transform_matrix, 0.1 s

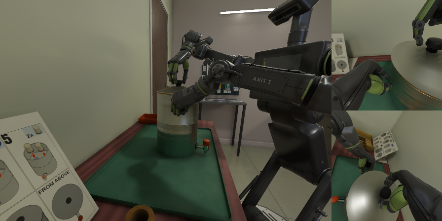R 513 -134 337, 0 0 -100, 90 43 0, 47, tips 15 15 124, 24 77 125, 7 78 126, -10 41 60, -22 40 54. L 546 -27 220, -15 -55 -82, -96 27 0, 0, tips 15 -36 125, 16 -58 126, 7 -43 74, -10 -40 66, -22 -39 59. Base. Camera 766 503 359, -28 -93 -23, -96 28 1
right matrix: -0.434 0.901 0.001 0.513 0.901 0.434 -0.005 -0.134 -0.004 -0.001 -1.000 0.337; gripper: 0.047; thumb: 0.015 0.015 0.124; index: 0.024 0.077 0.125; middle: 0.007 0.078 0.126; ring: -0.010 0.041 0.060; little: -0.022 0.040 0.054
left matrix: -0.222 -0.963 -0.154 0.546 -0.789 0.271 -0.552 -0.027 0.573 -0.001 -0.819 0.220; gripper: 0.000; thumb: 0.015 -0.036 0.125; index: 0.016 -0.058 0.126; middle: 0.007 -0.043 0.074; ring: -0.010 -0.040 0.066; little: -0.022 -0.039 0.059
base: 0.000 0.000 0.000

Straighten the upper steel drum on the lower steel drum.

right matrix: -0.434 0.901 0.002 0.513 0.901 0.434 -0.005 -0.134 -0.005 0.000 -1.000 0.338; gripper: 0.046; thumb: 0.015 0.017 0.125; middle: 0.007 0.077 0.126; ring: -0.010 0.040 0.061; little: -0.022 0.040 0.057
left matrix: -0.222 -0.963 -0.154 0.546 -0.789 0.270 -0.552 -0.027 0.573 -0.001 -0.819 0.220; middle: 0.007 -0.044 0.073; little: -0.021 -0.039 0.060
